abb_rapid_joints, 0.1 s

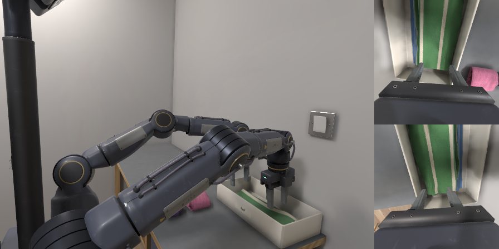R joints -12 67 8 33 -29 80 -69, 687 -86 868, 11 0 -99, 99 -4 11, 52. L joints -9 65 12 35 -33 80 -70, 688 113 868, 11 0 -99, -99 -4 -11, 66. Torso joints 409. Base. Camera 79 -566 1231, 45 88 -14, 89 -45 4
T_ROB_R: MoveAbsJ [-12.1,66.5,8.2,33.1,-29.1,80.5,-68.6], vmax, fine, tool0;
T_ROB_R: g_MoveTo 52.0;
T_ROB_L: MoveAbsJ [-8.5,64.9,12.3,34.8,-32.5,80.4,-69.9], vmax, fine, tool0;
T_ROB_L: g_MoveTo 65.6;
Set_torso [409.1];
Set_base [0.0,0.0,0.0];

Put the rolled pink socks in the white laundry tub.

T_ROB_R: MoveAbsJ [-12.6,63.1,7.8,37.0,-28.7,80.0,-64.6], vmax, fine, tool0;
T_ROB_L: MoveAbsJ [-9.1,61.8,11.3,38.4,-31.8,80.0,-62.6], vmax, fine, tool0;
Set_base [0.0,-0.1,0.0];
